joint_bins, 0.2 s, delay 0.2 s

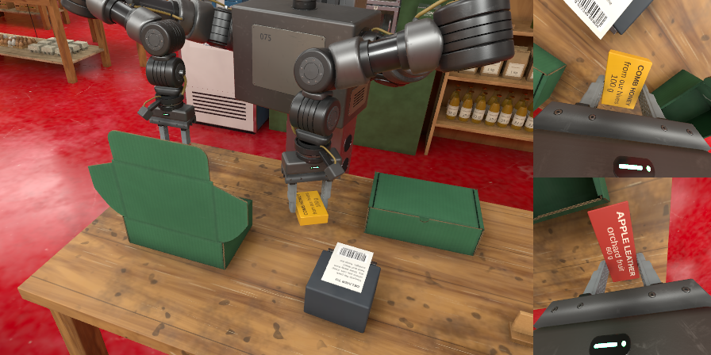R joints 114 28 -110 137 -68 8 4, 378 -185 122, 0 0 -100, 24 -97 -1, 49. L joints 120 34 -118 129 -67 13 45, 423 238 142, 0 1 -100, 68 -73 -1, 57. Torso joints 672. Base. Camera 1038 535 665, -69 -45 -56, -55 83 1

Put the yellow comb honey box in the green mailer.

128 128 128 128 128 128 128 109 125 101 132 109 132 134 102 127 128 128 128 128
